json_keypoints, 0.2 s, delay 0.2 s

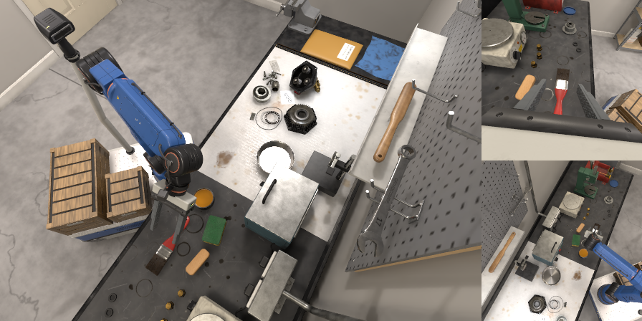R 332 -569 128, -47 -50 -73, -71 70 -2, 78. Camera 556 -807 1025, 8 42 -90, 97 -25 -3
{"arm": {"points": [388.0, -509.0, 214.8, 366.6, -603.4, 128.6, 296.8, -535.0, 126.4]}}

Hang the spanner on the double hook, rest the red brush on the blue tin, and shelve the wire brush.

{"arm": {"points": [371.9, -524.2, 161.6, 347.5, -617.6, 75.2, 278.2, -548.7, 75.6]}}
